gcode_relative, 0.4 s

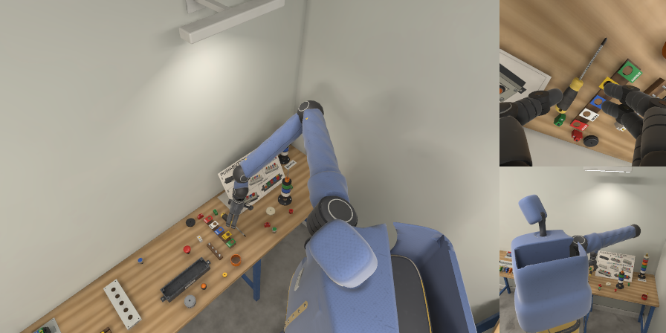R 506 -558 891, 17 4 -98, 10 99 6, 61, tips 0 -42 169, 15 41 171, -15 41 171. Base. Camera 220 346 2386, 14 -65 -75, -98 -19 -1

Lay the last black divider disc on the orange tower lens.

G91 G1 X95.4 Y12.1 Z-3.6 A-0.9 B4.1 C-1.0 S61.2
